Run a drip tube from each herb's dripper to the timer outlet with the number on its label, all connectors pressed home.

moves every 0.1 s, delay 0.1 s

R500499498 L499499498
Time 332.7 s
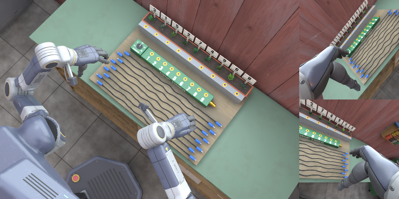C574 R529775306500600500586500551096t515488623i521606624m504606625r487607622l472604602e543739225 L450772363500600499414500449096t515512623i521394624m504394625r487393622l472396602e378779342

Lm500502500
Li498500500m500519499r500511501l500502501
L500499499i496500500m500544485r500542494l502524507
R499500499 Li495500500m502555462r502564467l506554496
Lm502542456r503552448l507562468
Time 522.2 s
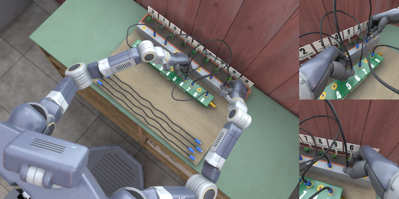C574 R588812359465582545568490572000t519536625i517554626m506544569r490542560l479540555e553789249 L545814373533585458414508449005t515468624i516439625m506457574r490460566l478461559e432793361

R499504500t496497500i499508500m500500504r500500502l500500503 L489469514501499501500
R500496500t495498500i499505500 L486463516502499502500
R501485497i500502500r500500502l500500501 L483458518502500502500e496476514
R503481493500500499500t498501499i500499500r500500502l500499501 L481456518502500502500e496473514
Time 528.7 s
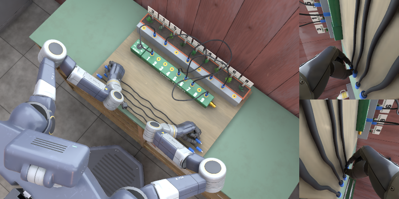C574 R557833303564558450562499578002t515534625i515559627m507544574r490540566l479539560e559766261 L457833386440558554433500426002t514465625i515441626m506457574r490460566l478461559e410770376

Rt501511496i502488495m500500497r500500497l501500497 Lt502489496i502511496m500500497r500500497l501500497
Rt501512496i502487495 Li502512496m500500497
Rm500500497r500500497l501500497 Lt501490497m500500497r500500497
Rm500500497r500500497l500500497 Lm500500497r500500497l501500498
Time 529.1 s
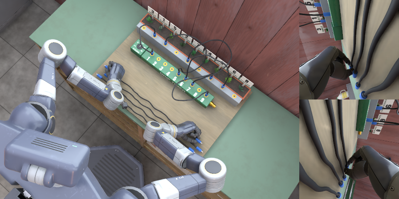C574 R558833303564558450562499578001t515536624i516559626m507544571r490540563l479539557e559766261 L457833386440558554433500425000t515464624i516441625m506457571r490460564l479461557e410770376

Rm500500497 Lm500500497l500500498
Rm500500497r500500497l500500498 Lm500500497r500500497l500500498
Rt501512496i502485495m500500497r500500497l500501498 Lt501488496i502514495m500500497l500500498
R498500499t502515495i503482494m500500497l500501498 L500501497t502485495i503517494m500500497r500499497l500499498
R498498499t502516494i503482493m500500497r499501498l500501498 L500498497m500500497l500499498
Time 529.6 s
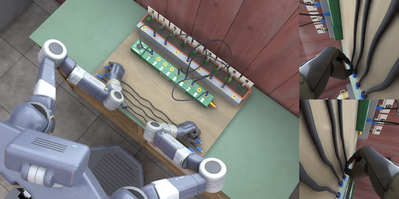C574 R558833303564558450562499578001t515536624i516559626m507544567r491540559l479539554e559766261 L457833386440558554433500426000t515464624i516441625m506456567r490460560l479461554e409770376

R497490500501500502500m500500497 L500491498498501498500t502485495m500500497r500499498l500499498
R495481502503500504500t502514495i503485494m500500497r500501499l500501499 L499482499497500496500t502487496i503515495m500499498r500499498e490487503
R491470506506500507500t501509498i501491497m500501498r500501499l500501499e505484492 L498472499495500494500t501492498i502510497m500499498l500499499e483482503
R487462509508500510500t501508498i501492498e506481490 L498465499492500491500t501493498i501508497r499499499e474479501
